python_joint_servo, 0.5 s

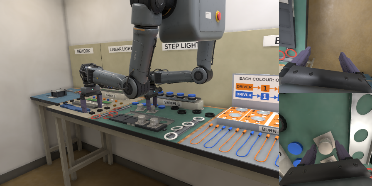R joints 0 0 -1 91 1 -91 0, 430 -237 36, 0 0 -100, 0 100 0, 61. L joints 12 -3 -2 91 -11 -104 13, 500 200 132, 0 0 -100, 0 100 0, 94. Torso joints 570. Base. Camera -465 897 450, 65 -73 -21, -76 -65 -6
right.servo_j([-0.008, -0.003, -0.022, 1.592, 0.018, -1.585, 0.005])
right.gripper.move(0.061)
left.servo_j([0.218, -0.054, -0.030, 1.586, -0.196, -1.811, 0.232])
left.gripper.move(0.094)
torso.move(0.570)
base.move(0.000, 0.000, 0.000)

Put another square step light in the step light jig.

right.servo_j([-0.010, 0.003, -0.031, 1.594, 0.021, -1.584, 0.011])
right.gripper.move(0.039)
